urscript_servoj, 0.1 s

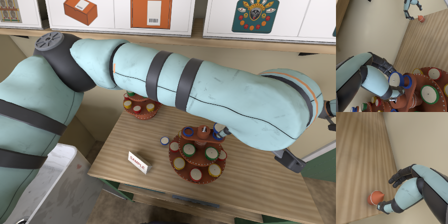R joints 70 88 -77 72 151 -53 -46, 562 -474 836, 0 0 -100, 77 64 0, 45, tips 12 10 105, 18 68 106, 3 68 105. L joints 118 20 -71 108 105 -115 117, 396 -126 1006, 10 19 -98, -87 50 0, 32, tips 13 -18 105, 17 -61 105, 3 -62 105. Torso joints 175. Base. Camera 193 2 1289, 67 5 -74, 6 -100 -1
servoj([1.2197, 1.5291, -1.3468, 1.2566, 2.6368, -0.9244, -0.8100]) # right
rq_move(112) # right
set_thumb([0.012, 0.010, 0.105]) # right
set_index([0.018, 0.068, 0.106]) # right
set_middle([0.003, 0.068, 0.105]) # right
servoj([2.0580, 0.3527, -1.2335, 1.8814, 1.8380, -2.0103, 2.0352]) # left
rq_move(155) # left
set_thumb([0.013, -0.018, 0.105]) # left
set_index([0.017, -0.061, 0.105]) # left
set_middle([0.003, -0.062, 0.105]) # left
set_torso([0.175])
set_base([0.000, 0.000, 0.0000])

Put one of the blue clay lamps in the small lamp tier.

servoj([1.2192, 1.5303, -1.3466, 1.2580, 2.6372, -0.9237, -0.8107]) # right
rq_move(111) # right
set_thumb([0.013, 0.010, 0.105]) # right
set_index([0.018, 0.069, 0.106]) # right
servoj([2.0565, 0.3535, -1.2323, 1.8862, 1.8321, -2.0066, 2.0401]) # left
rq_move(202) # left
set_thumb([0.014, -0.028, 0.103]) # left
set_index([0.017, -0.054, 0.104]) # left
set_middle([0.003, -0.058, 0.104]) # left
